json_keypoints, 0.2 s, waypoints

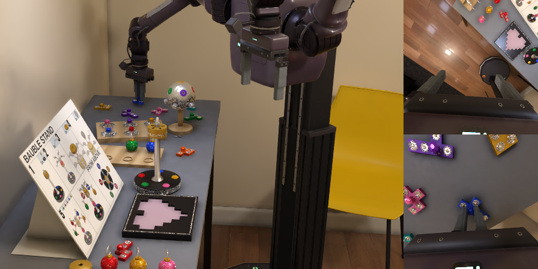R 139 -728 32, 0 0 -100, 38 -93 0, 14. L 433 461 456, 0 0 -100, 0 -100 0, 110. Base. Camera 1279 1577 899, -49 -79 -37, -85 52 2
{"right": {"points": [139.1, -727.9, 152.2, 132.9, -712.2, 32.2, 145.8, -743.8, 32.2]}, "left": {"points": [433.7, 461.1, 576.1, 433.4, 396.2, 456.0, 433.4, 526.2, 456.1]}, "base": [0.0, 0.0, 0.000]}

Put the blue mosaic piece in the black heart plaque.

{"right": {"points": [138.2, -724.4, 184.0, 133.4, -715.6, 64.0, 143.1, -733.1, 64.0]}, "left": {"points": [433.3, 462.3, 575.9, 433.2, 397.2, 456.0, 433.2, 527.2, 455.9]}, "base": [-0.4, -0.1, 0.000]}
